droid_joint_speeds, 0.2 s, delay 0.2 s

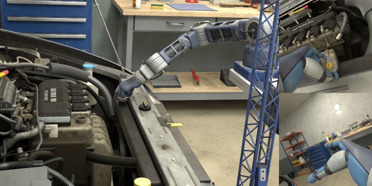R joints 37 51 19 140 -61 -87 58, 620 -70 1018, 29 95 -9, 92 -26 29, 81, tips 13 -10 103, 18 89 104, 3 90 105, -11 90 102. L joints 20 102 -69 108 151 54 -35, 398 664 756, 41 13 -90, 30 -95 0, 29, tips 14 -11 105, 13 -69 105, 5 -37 62, -9 -34 55. Torso joints 563. Camera -1514 973 1439, 93 -19 -32, -18 -98 5

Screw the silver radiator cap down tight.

[0.00, 0.02, 0.00, -0.01, 0.00, 0.00, -0.01, 0.00, 0.000, 0.000, 0.000, 0.000, 0.000, 0.000, 0.000, 0.000, 0.000, 0.000, 0.000, 0.000, 0.35, -0.06, -0.09, -0.32, -0.35, 0.61, -1.24, 0.65, 0.000, 0.000, 0.000, 0.000, 0.000, 0.000, 0.000, 0.000, 0.000, 0.000, 0.000, 0.000, 0.007]
